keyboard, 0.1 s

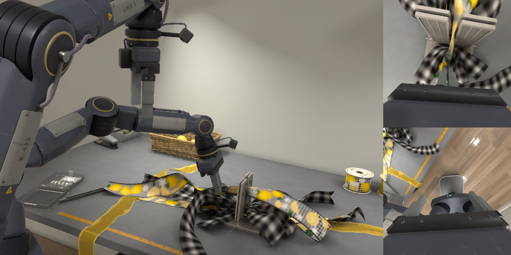R -93 187 827, 0 100 0, 30 0 -95, 110. L 119 548 1238, 33 94 -5, -33 6 -94, 3. Camera 631, 1 27 96, 100 -5 0

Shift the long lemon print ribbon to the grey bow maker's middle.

L> d6 r3 s3 k1 l1 x2
